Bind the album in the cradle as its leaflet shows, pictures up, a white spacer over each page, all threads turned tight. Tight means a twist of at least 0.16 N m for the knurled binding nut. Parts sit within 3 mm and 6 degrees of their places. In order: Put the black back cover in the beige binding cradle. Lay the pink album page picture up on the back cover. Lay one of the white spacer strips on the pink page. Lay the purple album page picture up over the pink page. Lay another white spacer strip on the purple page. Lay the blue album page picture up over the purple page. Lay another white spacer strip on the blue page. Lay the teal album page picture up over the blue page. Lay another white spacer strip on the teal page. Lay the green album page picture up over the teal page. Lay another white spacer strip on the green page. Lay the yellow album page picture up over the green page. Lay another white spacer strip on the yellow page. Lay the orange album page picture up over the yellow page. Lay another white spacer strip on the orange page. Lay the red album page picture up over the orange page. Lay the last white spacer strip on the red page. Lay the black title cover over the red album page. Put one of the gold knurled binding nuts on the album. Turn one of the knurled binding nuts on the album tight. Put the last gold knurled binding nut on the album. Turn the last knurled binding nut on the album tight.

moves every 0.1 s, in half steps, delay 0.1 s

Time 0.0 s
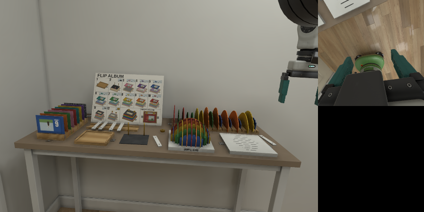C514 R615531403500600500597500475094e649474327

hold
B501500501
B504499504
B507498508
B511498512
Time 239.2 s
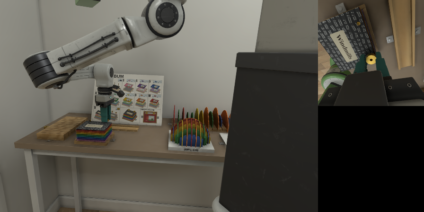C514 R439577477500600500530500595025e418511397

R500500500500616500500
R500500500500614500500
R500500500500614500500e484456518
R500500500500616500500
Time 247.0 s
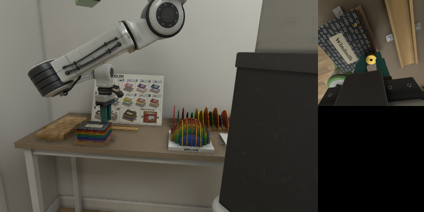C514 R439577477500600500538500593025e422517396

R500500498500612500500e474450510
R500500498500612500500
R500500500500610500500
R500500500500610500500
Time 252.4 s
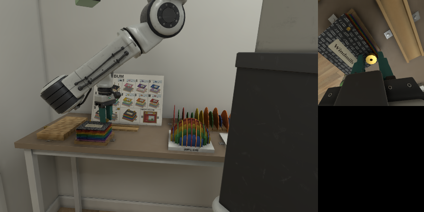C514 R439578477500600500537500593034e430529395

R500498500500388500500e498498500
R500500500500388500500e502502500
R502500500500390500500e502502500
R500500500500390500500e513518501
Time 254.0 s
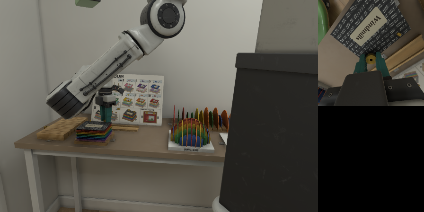C514 R439578477500600500422500562025e433533395

R502498500500598500500
R500498500500610500500e459444501
R500498500500610500500
R500498500500610500500e464446506
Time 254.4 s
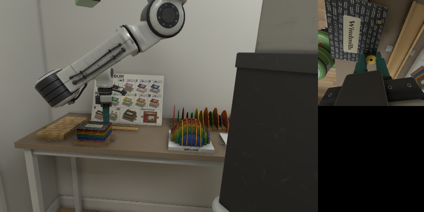C514 R439578477500600500479500598025e426524395

R500498500500610500500
R500498500500612500500
R500498500500612500500e474450510
R500498500500610500500
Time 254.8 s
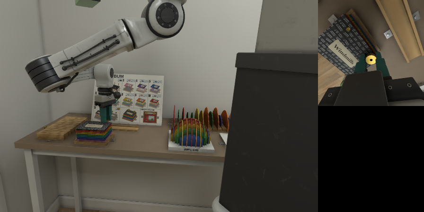C514 R439578477500600500556500583025e420514397

R500498498500610500500e476450514
R502498498500610500500
R500498500500612500500
R500498500500612500500e485458516
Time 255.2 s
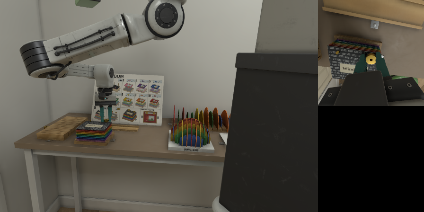C514 R439578477500600500598500519025e415504399

R500500500500610500500
R500498500500610500500e486454518
R500498500500610500500
R500498500500612500500
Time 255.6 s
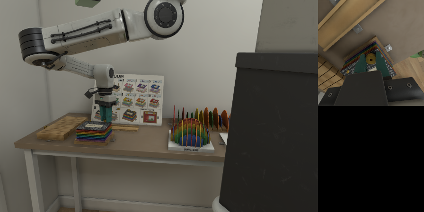C514 R439578477500600500582500442025e412495402

R500498500500612500500
R500500500500612500500e492464518
R500498500500610500500
R500498500500610500500e497486505
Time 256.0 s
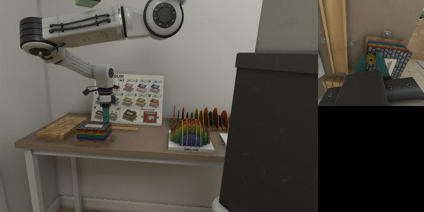C514 R439578477500600500515500401025e410488406

R500498500500610500500e500498500
R500498500500612500500
R500500500500612500500e500502498
R500498500500612500500
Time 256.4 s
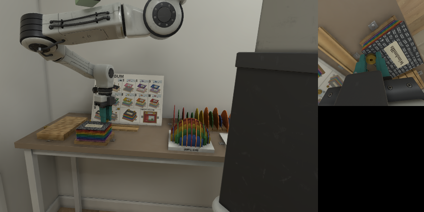C514 R439578477500600500440500420025e410485408

R500498500502610500500e500498498
R502500500500610500500e500500498
R502498498500586500500
R500498500500546500500
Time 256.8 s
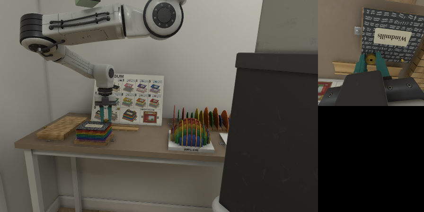C514 R439578477500600500401500486025e410485407

hold
R500498500
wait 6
R500496500500500500510
hold
hold
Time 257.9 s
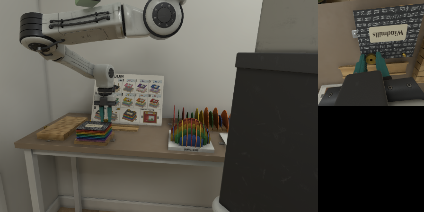C514 R439578477500600500400500497025e409485408

hold
hold
hold
R500500500500476500500
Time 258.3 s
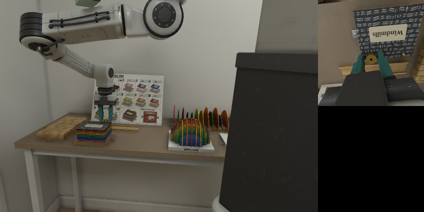C514 R439577477500600500400500497035e409485407

R500500500500434500500
R500500498500402500500
R502500498500390500500
R500500500500388500500
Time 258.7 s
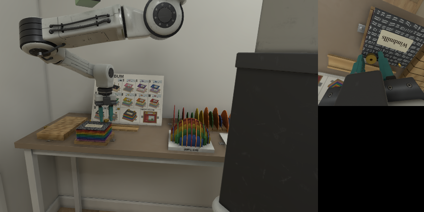C514 R439578477500600500414500449035e410488405

R500500500500388500500
R500500500500390500500
R502500500500390500500
R500500500498390500500
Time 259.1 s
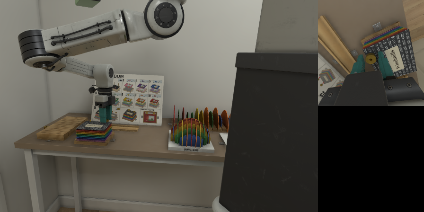C514 R439578477500600500476501403035e412497401

R500500500498388500500
R500500500500388500500
R502500500500390500500e518540488
R500498500500390500500
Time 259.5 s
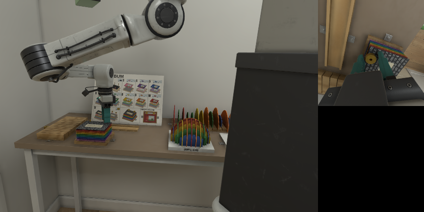C514 R439578477501600500554500416035e416506398

R500498502500390502500
R502500500500388500500
R500500500500388500500
R500500500500390500500e528546496
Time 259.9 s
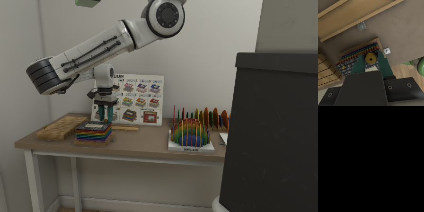C514 R439578477500600501598500480035e421515396

R500500500498390500500
R500500500500390500500
R500500500500388500500e531540499
R502500500500388500500e516522500
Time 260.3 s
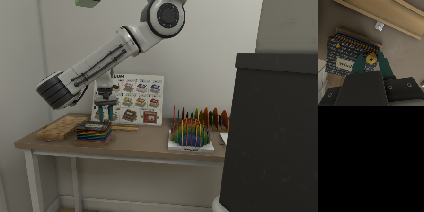C514 R439578477500600500583500556035e427526395

R500500500500390500500e504504501
R500500500500390500500e498498500
R500498500500390500500e498498500
R502500500500390500500e502502500
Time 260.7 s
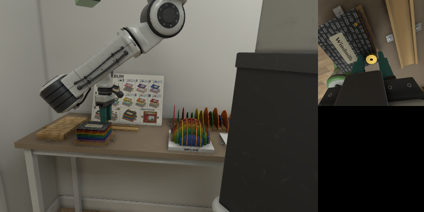C514 R439578477500600500517500598035e429528395

R500498500500388500500e500500500
R500500500500388500500e498496500
R500500500500390500500e508510500
R502500500500414500500
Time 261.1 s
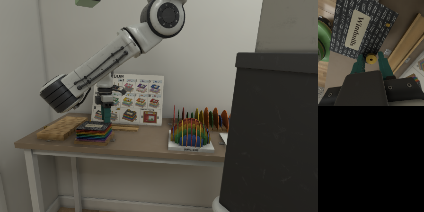C514 R439578477500600500441500581035e429528395

R500498500500454500500
hold
hold
R502500500500502500481
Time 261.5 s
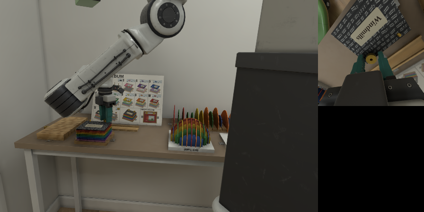C514 R439578477500600500420500560035e432531395

hold
hold
hold
hold
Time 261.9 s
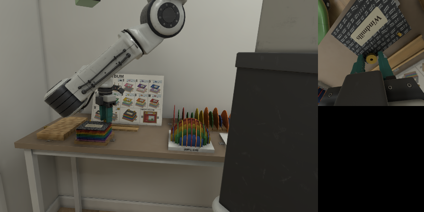C514 R439578477500600500420500560032e432531395

hold
R500500500
hold
R500500500500524500500e487486499
R500500500500566500500
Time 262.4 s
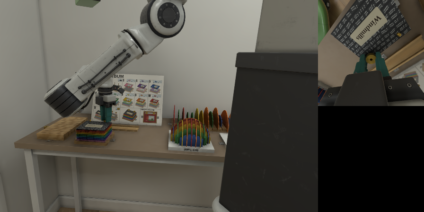C514 R439578477500600500420500561024e432531395

R500500500500598500500e461450499
R500500500500608500500
R500500500500610500500
R500500500500612500500e466446506
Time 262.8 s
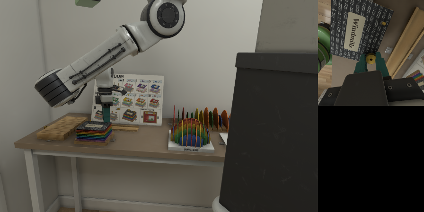C514 R439578477500600500468500595024e425523395

R500500500500612500500
R500500500500610500500
R500500500500610500500e474450512
R500500500500612500500
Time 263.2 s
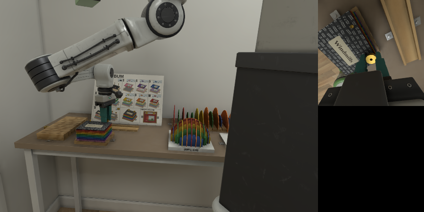C514 R439578477500600500537500593024e419512397

R500500500500612500500
R500500500500610500490
R500500500500610500500e481454517
R500500500500610502500
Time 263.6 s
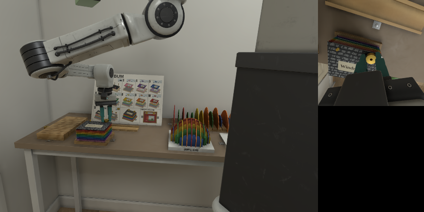C514 R439578477500600500596500529023e415503399

R500500500500612502500
R500500500500612500500
R500500500500610500500e489462517
R500500500500610500500
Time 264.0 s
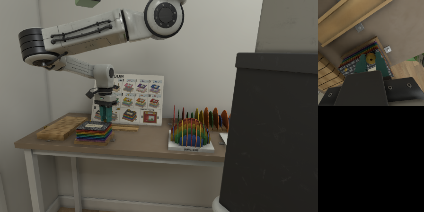C514 R439578477500600500587500451023e412495403

R500500500500612500500
R500500500500612500500e492462518
R500500500500610500500e494474512
R500500500500610500500e498494500
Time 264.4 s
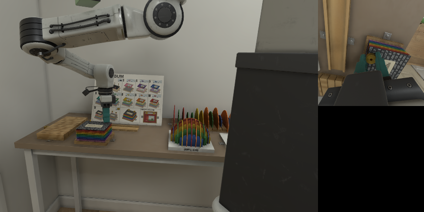C514 R439578477500600500526500403023e410487406

R500500500502610500500
R500500500502612500500e501504496
R500500500500612500500e502506498
R500500500500610500500
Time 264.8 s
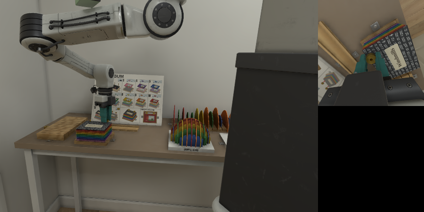C514 R439578477500600500449500414023e410486407

R500500500500610500500e500502498
R500500500500612500500
R500500500500588500500
R500500500500544500500
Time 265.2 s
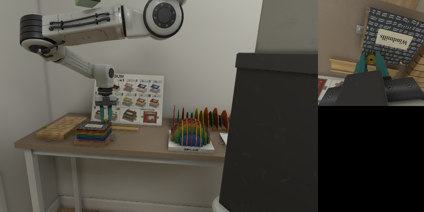C514 R439578477500600500403500477023e410486407

R500500500500512500500
hold
hold
hold
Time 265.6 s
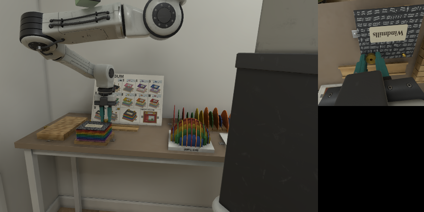C514 R439578477500600500400500496023e409484408

hold
hold
R500502500
hold
hold
R500500500
hold
hold
hold
R500500500500500500511
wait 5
R500500500500484500500
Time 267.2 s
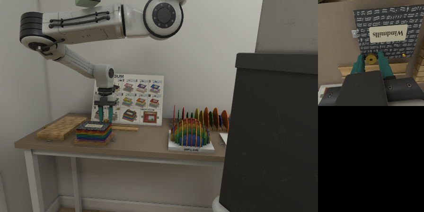C514 R439578477500600500400500496034e409484408

R500500500500442500500
R500500500500404500500
R500500500500388500500
R500500500500386500500
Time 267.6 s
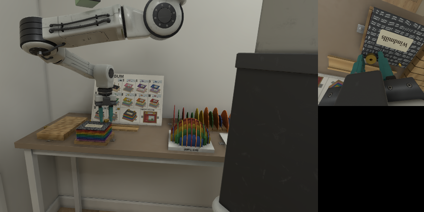C514 R439578477500600500413500451034e410488406

R502500500500386500500e509534484
R502500500500386502500
R500500500500386502500
R500500500500386500500
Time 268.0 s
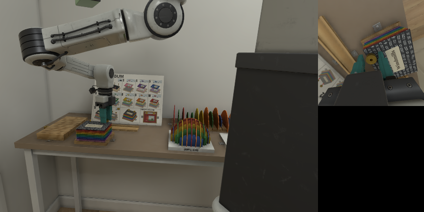C514 R439578477500600500476500403034e412495402

R500500500500388500500e513538485
R500500498500388500500
R500498500500386500500
R500500500500386500500
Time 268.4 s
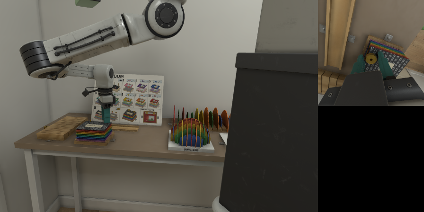C514 R439578477500600500555500416034e415504399

R500500500500386500500e520544489
R502500500500386500500
R502498500500386500500
R502498500500388500500
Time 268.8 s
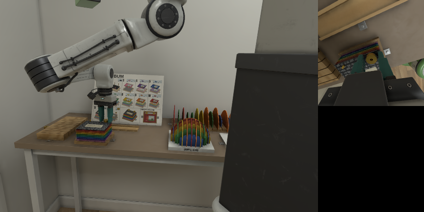C514 R439578477500600500599500483034e419514396

R500500500500388500500
R500500500500386500500e534548498
R500500500500386500500
R500500500500386500500
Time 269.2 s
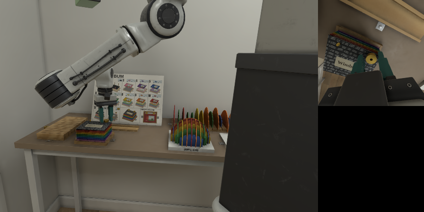C514 R439578477500600500580500561034e426525395

R500500500500386500500e525532503
R500500500498404500500e511516504
R500500500498446500500
hold
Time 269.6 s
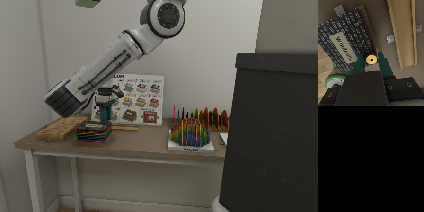C514 R439578477500600500519500598034e432532395

hold
R500500500500500500481
hold
hold
hold
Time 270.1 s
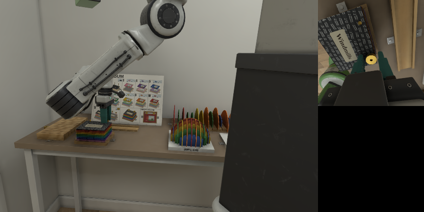C514 R439578477500600500516500599031e433533395

hold
hold
R500498500500518500500
R500498500500558500500
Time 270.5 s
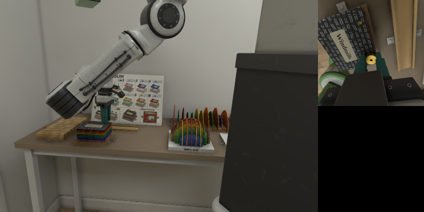C514 R439578477500600500516500599025e433533395

R500498500500592500500e462452496
R500498500500606500500
R500498500500608500500
R500498500500610500500
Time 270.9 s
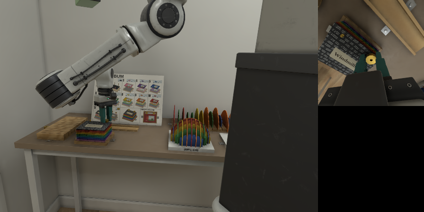C514 R439578477500600500573500568025e427525395

R500498500500610500500e466446506
R500498500500610500500
R500498500500608500500
R500498498500608500500
